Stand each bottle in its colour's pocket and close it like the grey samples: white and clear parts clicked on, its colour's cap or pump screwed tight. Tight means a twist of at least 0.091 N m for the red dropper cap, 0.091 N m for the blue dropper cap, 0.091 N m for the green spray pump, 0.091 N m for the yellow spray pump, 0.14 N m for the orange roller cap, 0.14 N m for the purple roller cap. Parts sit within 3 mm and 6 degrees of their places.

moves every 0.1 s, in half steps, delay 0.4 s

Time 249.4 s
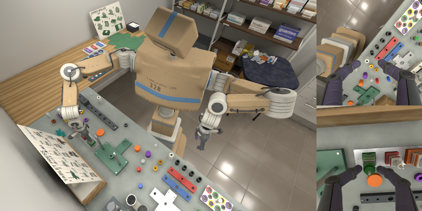C553 R393749369500600501429500571031t500476645i500524647e394645412 L560694339500600499503499400037t500527646i500473647e611606339

R502498502500508500500t500505500i500495500
R503498503500548500500t500505498i500494498
R503498503500594500500t500512496i500483494
R502498502500618502500t500518492i500473488
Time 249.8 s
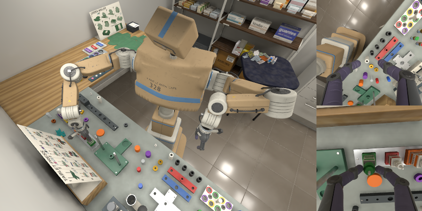C553 R393749369500600500429500571025t500479646i500521647e394645412 L560694339500600499503499400037t500527646i500473647e611606339

R502498502500622502500t500519492i500472487
R502496502500624502500t500520492i500471487
R502496502500626500500i500472487
R502496500500624500500
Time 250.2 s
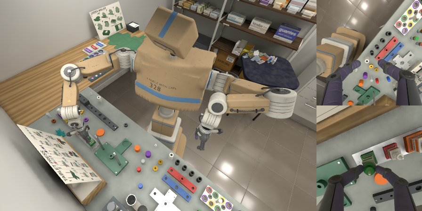C553 R393749369500600500466500594022t500481646i500519647e393646413 L560694339500600500503500400037t500527646i500473647e611606339

R504498501500622500500t500519492
R504498501500622502500
R502498502500624502500
R502496502500626502500
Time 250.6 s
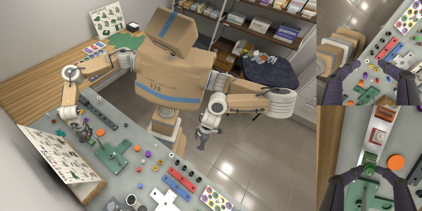C553 R393749369500600501550499587020t500482646i500519646e393650415 L560694339500600499503499400037t500527646i500473647e611606339

R502496502500622500500e502510498
R502498500500624500500
R502498502500624500500
R503498503500626502500
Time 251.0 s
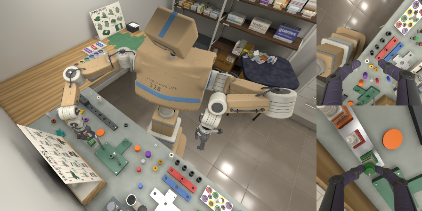C553 R393749369500600500598500518020t500482646i500519646e393654416 L560694339500600499503499400037t500527646i500473647e611606339

R502496502500626502500
R502496502500624500500
R502496502500624500500e504504493
R502498500500624500500
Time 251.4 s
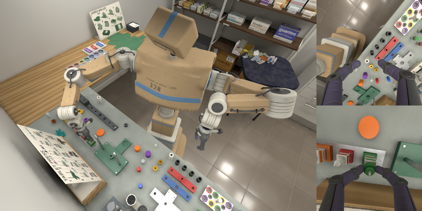C553 R393749369500600500577500436020t500482646i500519646e393657417 L560694339500600500503499400037t500527646i500473647e611606339

R504498501500626502500e503500495
R503498503500626500500e501498494
R502496502500616500500t500514494i500478491
R502494502500576500500t500505499i500492498
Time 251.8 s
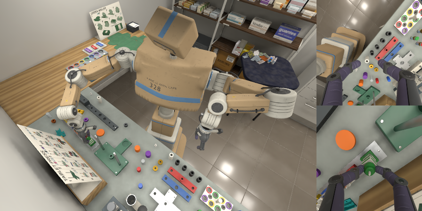C553 R393749369500600500490500400020t500482646i500519646e393659418 L560694339500600499503499400037t500527646i500473647e611605339

Rt500499500i500501500
Rt500497500i500503500
R503496503500492500500t500496500i500504500
R502496502500452500500
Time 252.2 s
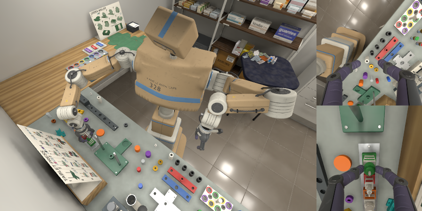C553 R393749369500600500427500432020t500482646i500519646e393659418 L560694339500600499503499400037t500527646i500473647e611606339

R502496500500408500500t500498500
R502496500500380500500t500498500
R504496501500378500500e502482492
R503496503500378500500
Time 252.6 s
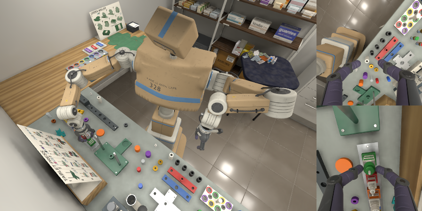C553 R393749369500600500431500428029t500478646i500523647e393659418 L560694339500600499503499400037t500527646i500473647e611606339

R502496502498376500500
R502498502500376500500
R502496502500376500500
R502496500500378500500e503482488
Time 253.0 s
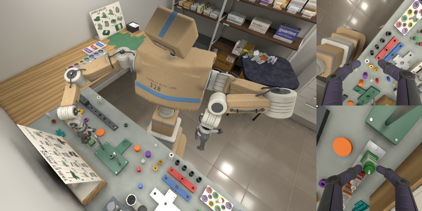C553 R393749369500600500498500400031t500476646i500523647e393657417 L560694339500600499503499400037t500527646i500473647e611605339

R502496500500376500500
R502496500500376500500
R503498503500378500500
R503498503500376500500
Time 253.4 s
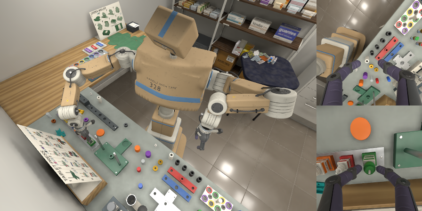C553 R393749369500600500575500434031t500476646i500523647e393655417 L560694339500600499503499400037t500527646i500473647e611605339

R502496502500376500500e503482484
R502496500500374500500
R502496500500378500500
R503496503500378500500
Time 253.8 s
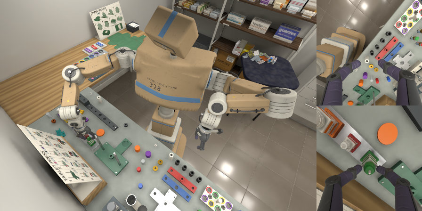C553 R393749369500600500599500514031t500476646i500523647e393651415 L560694339500600499503499400037t500527646i500473647e611605339

R503496503500386500500
R502496502500424500500
R502496502500468500500
hold
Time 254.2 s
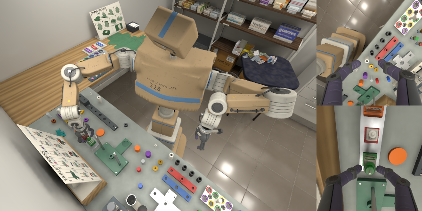C553 R393749369500600500544500590031t500476646i500523647e393647413 L560694339500600499503499400037t500527646i500473647e611606339

hold
R502498500t500506500i500495500
hold
Ri500495500
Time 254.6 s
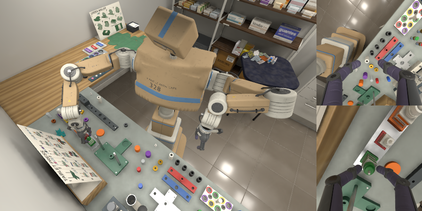C553 R393749369500600500511500599031t500476646i500523647e393646413 L560694339500600499503499400037t500527646i500473647e611606339

R502498502500506500500t500501499i500498499
R502498502500540500500t500508497i500488496
R502498502500578500500t500515494i500477491
R502498502500600500500t500520491i500471486e502510502
R502498500500604502500i500472487
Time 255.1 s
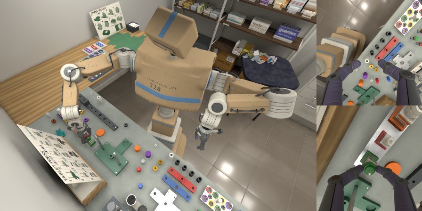C553 R393749369500600500511500599025t500480647i500521647e394646413 L560694339500600499503499400037t500527646i500473647e611606339

R502498500500604502500t500520492i500472487
R504496501500602500500t500519492
R502496502500602500500
R502498502500604500500
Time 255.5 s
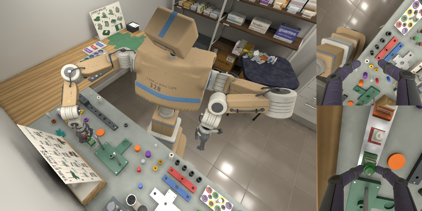C553 R393749369500600500552500585021t500481646i500519646e393648414 L560694339500600499503499400037t500527646i500473647e611606339

R502498502500606502500
R502498500500604502500
R502498502500602500500e502508498
R502496502500604500500
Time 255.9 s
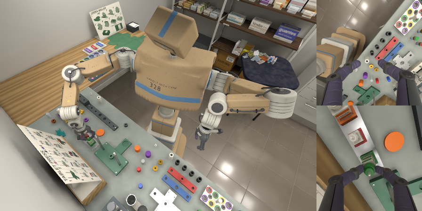C553 R393749369500600500596500529020t500482645i500518646e393651415 L560694339500600500503500400037t500527646i500473647e611605339

R502496502500602500500
R502498502500598500500
R502498502500584500500
R502496502500568500500
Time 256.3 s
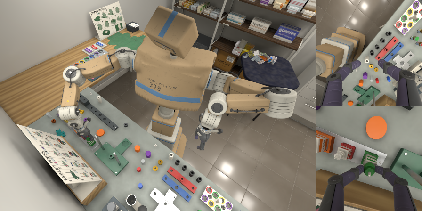C553 R393750369500600500586500449020t500482645i500518646e393654416 L560694339500600499503499400037t500527646i500473647e611605339

R502496500500558502500t500516494i500476490
R502496500500556502500t500510496i500484494
R503496503500554500500t500508498i500487496
R502496502500556500500t500510497i500486495
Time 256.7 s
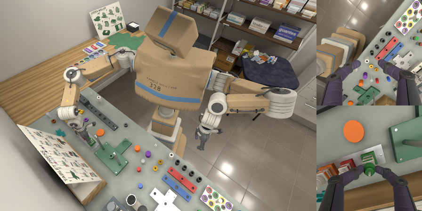C553 R393750369500600500544500410020t500482645i500518646e393656417 L560694339500600499503499400037t500527646i500473647e611605339

R502498502500556500500t500512496i500483494
R502498500500556500500t500514494i500480492e503502497
R502496500500554500500t500516493i500477490
R502496500500552502500t500518493i500475489
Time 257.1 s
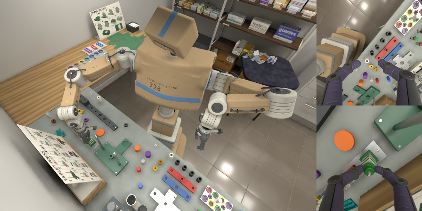C553 R393750369500600500505500400021t500481646i500519646e393657417 L560694339500600499503499400037t500527646i500473647e611605339

R502496502500492500500t500519492i500474488
hold
hold
hold
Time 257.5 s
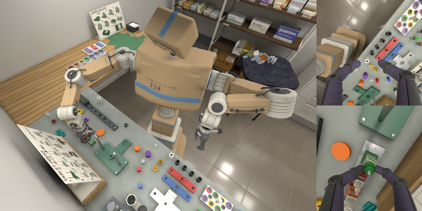C553 R393750369500600500467500406021t500481646i500518646e393658417 L560694339500600499503499400037t500527646i500473647e611606339

hold
Rt500514495i500480492
R504496501t500505499i500493498
Rt500499500i500501500
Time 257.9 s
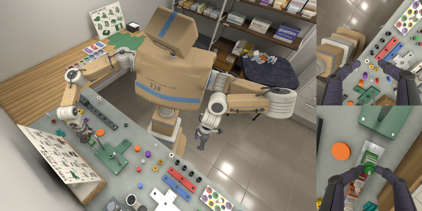C553 R393750369500600500470501405020t500482646i500518646e393658417 L560694339500600499503499400037t500527646i500473647e611605339

R502490500t500497500i500503500
R502470502t500495500i500505500
R503448505500496500500t500495500i500505500e492462500
R511440515500482500500e488450510
R523444527500464500500t500495500i500505500e486450517
R542454550500440500500t500492500i500508500e483452531
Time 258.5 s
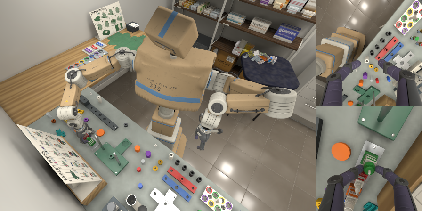C553 R393749369500600500470501405025t500479646i500520647e393658417 L560694339500600499503499400037t500527646i500473647e611605339

R562462565500416500500e484456537
R577472558500402500500e490466518
R590480536502394498500e503480488
R595488506502392498500e514482454
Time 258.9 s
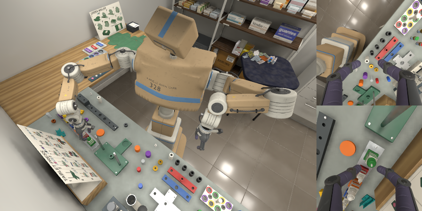C553 R395739372500600500482500402035t500474646i500525647e390650421 L560694339500600500503500400037t500527646i500473647e611605339

R595496488502390498500e525484432
R589498474500388498500e533484423
R584502473500390498500e537490424
R584502469500388500500
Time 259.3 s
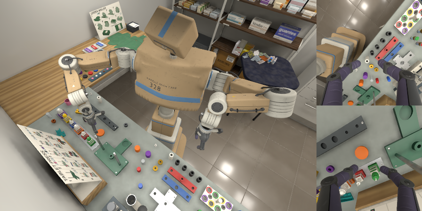C553 R411733382500600500553500415049t500467646i500532647e389642423 L560694340500600499503499400037t500527646i500473647e611606339

R583506469500392500500
R581510468500390498500
R581512466498388498500
R581518466498388498500
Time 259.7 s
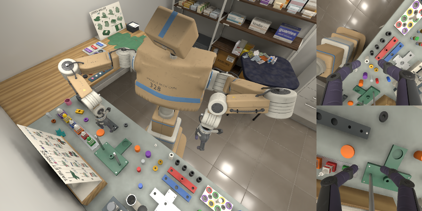C553 R427734377500600500595500469049t500467646i500532647e394639411 L560694339500600500503500400037t500527646i500473647e611605339

R583524469498390500500
R585528467498390500500
R587534466500388500500
R589542466500394500500
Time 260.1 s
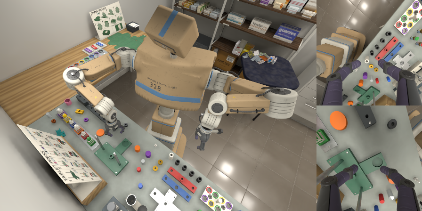C553 R443736370500600500590500544049t500467646i500532647e405640396 L560694339500600499503499400037t500527646i500473647e611605338

R584550469498402500500
R564550477498424498500
R537540488498452498500
R515524495498474500500
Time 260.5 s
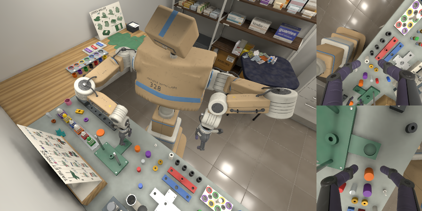C553 R461742363500600501532499595049t500467646i500532647e421644383 L560694339500600499503499400037t500527646i500473647e611605338

hold
hold
hold
hold
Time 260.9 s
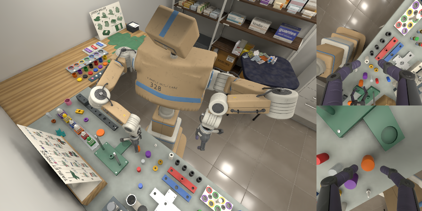C553 R474752357500600501478499598049t500467646i500532647e436650377 L561694339500600499503500400037t500527646i500473647e611605338

hold
hold
R495498503
hold
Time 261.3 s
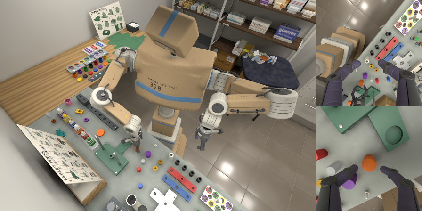C553 R475753357500600500474500597049t500467646i500532647e437651377 L560694339500600500503500400037t500527646i500473647e611605338

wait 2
R501514504
R501528504
R501534504
R500528502t500506500i500495500
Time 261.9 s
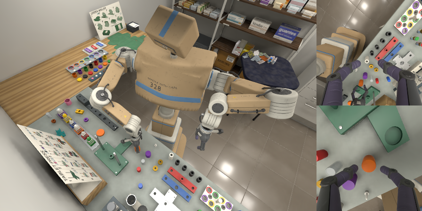C553 R474754357500600500474500597049t500467646i500532647e436651377 L560694339500600500503500400037t500527646i500473647e611605338

R500518502
Ri500495500
R499500504t500506500i500495500
Rt500506500i500495500
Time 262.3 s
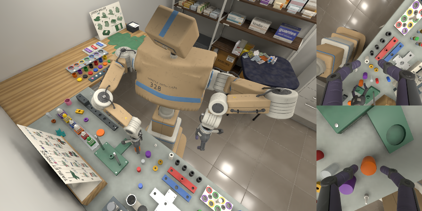C553 R474758357500600500474499597049t500467646i500532647e438654377 L560694339500600500503500400037t500527646i500473647e611605338

Rt500506500i500495500
Rt500502499i500497499
Rt500505498i500491497
R498494502t500508497i500485496
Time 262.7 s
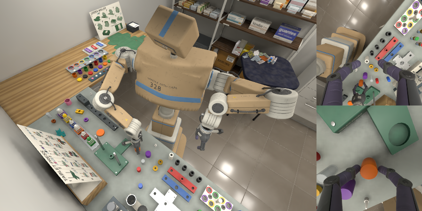C553 R474761357500600500474500597037t500473646i500527647e438656377 L560694339500600500503500400037t500527646i500473647e611605338

R495470503t500510496i500484495
R490440506t500511497e480454498
R470418516e458434505
R445410529
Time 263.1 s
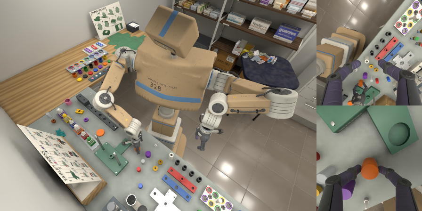C553 R474761357500600500474500597033t500476646i500525646e438656377 L560694339500600500503500400037t500527646i500473647e611605338

R417416541
R399432550500498500500
R390446552
R386458553502496500500
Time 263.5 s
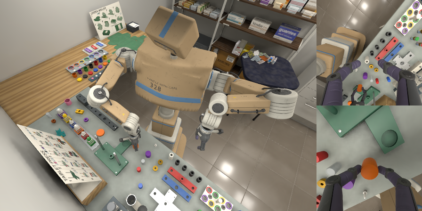C553 R471749359500600500474500597031t500477646i500524646e434648377 L561694339500600500503500400037t500527646i500473647e611605339

R384466553502496500500e413468588
R381470550502494500500e419476597
R378478541502494500500e426498603
R377486537502496500500
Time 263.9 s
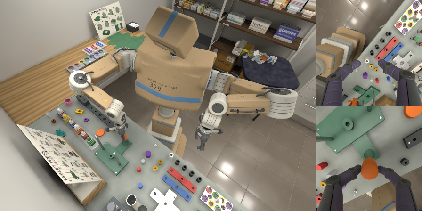C553 R451736368500600499473501596031t500477646i500524646e414636388 L560694339500600500503500400037t500527646i500473647e611605339

R372496532502496500500
R371502527500496500500e466520583
R376504524500496502500e474522570
R373504528500496502500
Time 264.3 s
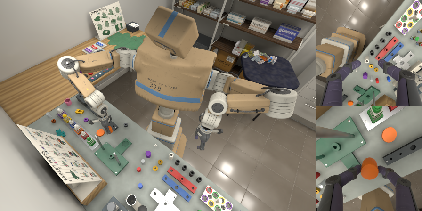C553 R426731378500600500470500595031t500477646i500524646e397632408 L560694339500600500503500400037t500527646i500473647e611605339

R373504530
R377502530
R381504531
R389510531
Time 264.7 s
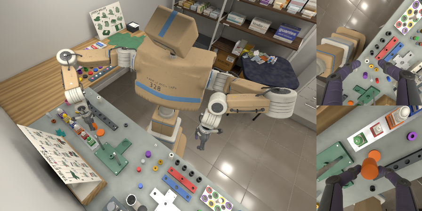C553 R400732383501600500467500595031t500477646i500524646e388636427 L560694339500600499503499400037t500527646i500473647e611605339

R417518525
R450522516e501520488
R478516506e501518488
hold
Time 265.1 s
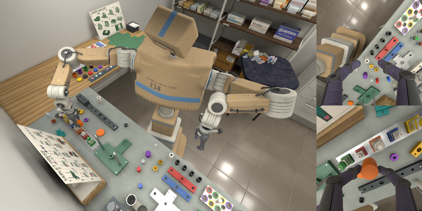C553 R374733390501600500467501594031t500477646i500524646e386638436 L560694339500600499503499400037t500527646i500473647e611605339

hold
hold
hold
hold
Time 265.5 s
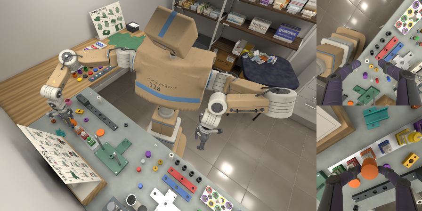C553 R364737393501600500467500594031t500477646i500524646e386641435 L560694339500600499503499400037t500527646i500473647e611606339

R506496499
R508496500
hold
hold
R502514500
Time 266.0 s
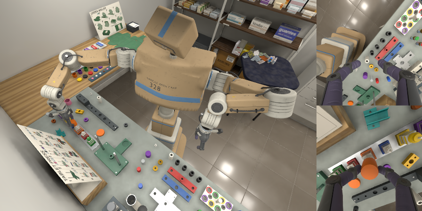C553 R364737392500600500466500594031t500477646i500524646e386641435 L560694339500600499503499400037t500527646i500473647e611605339

R502530498
R502538500
R504532501
R503518503
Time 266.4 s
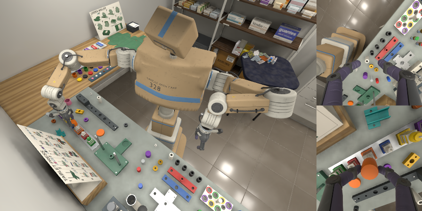C553 R365737392500600500466500594031t500477646i500524646e386641435 L560694339500600499503499400037t500527646i500473647e611606339

hold
hold
hold
hold
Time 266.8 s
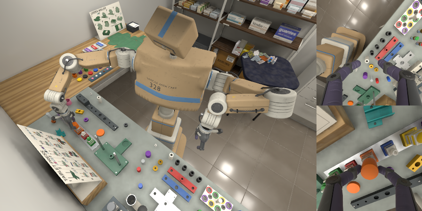C553 R365745392500600500466500594031t500477646i500524646e387645432 L560694339500600499503499400037t500527646i500473647e611606339

hold
hold
R502498502
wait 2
R502498502500548500500t500513496i500482495
R502498502500596500500t500519493i500473490
R502498502500622500500t500520492i500472489
R501498504502626500500t500520492i500471488
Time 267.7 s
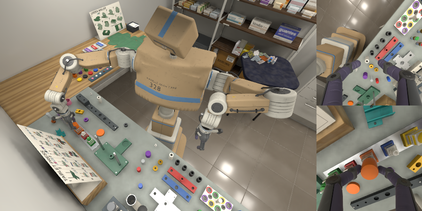C553 R365745392500600500466500594031t500477646i500524646e387645432 L560694339500600499503499400037t500527646i500473647e611605339

R501498504502626500500t500520492
R503498503500622500500
R503498503500624500500
R503498503500624500500
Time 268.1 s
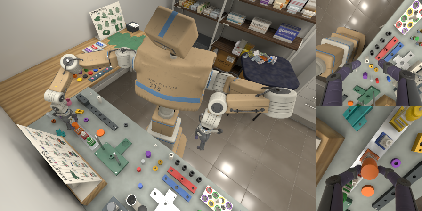C553 R365745392500600500519500598030t500477646i500524646e387647433 L560694339500600499503499400037t500527646i500473647e611605339

R503498503502624500500
R503498503502626500500e503506497
R503498503502624500500
R503498503500624502500
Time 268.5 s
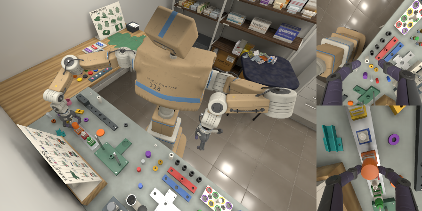C553 R365746392501600500588500548030t500477646i500524646e387649434 L560694339500600499503499400037t500527646i500473647e611605339

R503498503500626502500
R503498503500624500500
R504498501500624500500
R504498501502622500500
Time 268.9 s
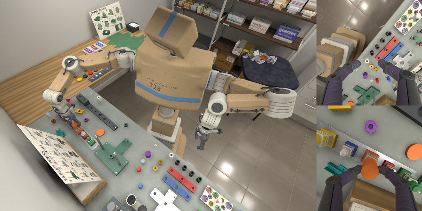C553 R365746393501600500593499465030t500478646i500524646e387651435 L560694339500600499503499400037t500527646i500473647e611606339

R504498501502624500500e504504493
R504498501500626500500
R504496501500624500500
R504498501500626500500
